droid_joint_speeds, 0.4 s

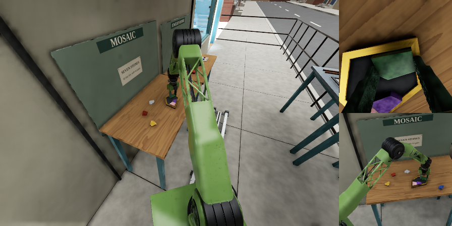R joints 6 54 84 0 42 -32, 983 -98 875, 0 0 -100, 44 -90 0, 55. Torso joints 685. Base. Head -14 44. Camera 20 175 1610, 70 -17 -70, -24 -97 0

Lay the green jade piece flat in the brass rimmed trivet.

[0.00, 0.01, -0.02, 0.00, 0.02, 0.00, 0.38, 0.000, 0.000, 0.000, 0.000, 0.00, 0.00]
